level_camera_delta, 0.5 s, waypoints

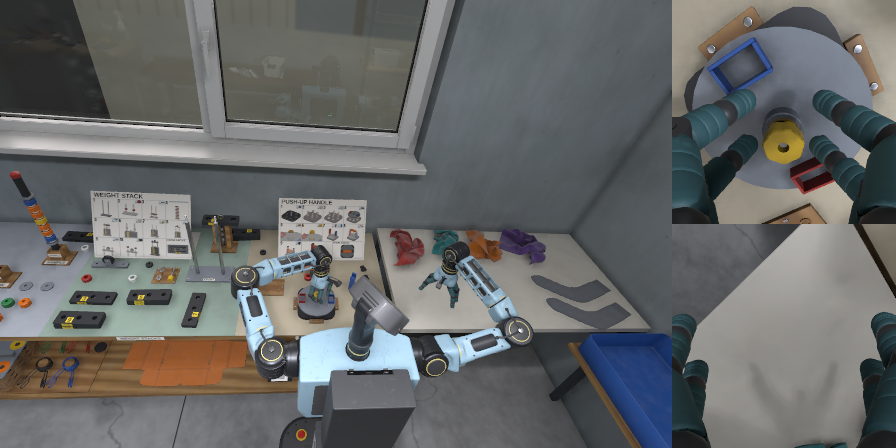R 508 1029 873, 0 100 -1, -81 1 59, 112, tips 19 -66 131, 19 66 131, -19 66 131, -19 -66 131. L 56 1164 932, 7 100 -4, -48 0 -88, 36, tips 19 26 131, 19 -26 131, -19 -27 131, -19 27 131. Base. Camera 1236, 7 64 77, 99 -10 0

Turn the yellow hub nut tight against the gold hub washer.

R500500500t500500500i500500500m500500500r500500500 L498501521500360500501t500500500i500499500m500500500r500500500 B500500500
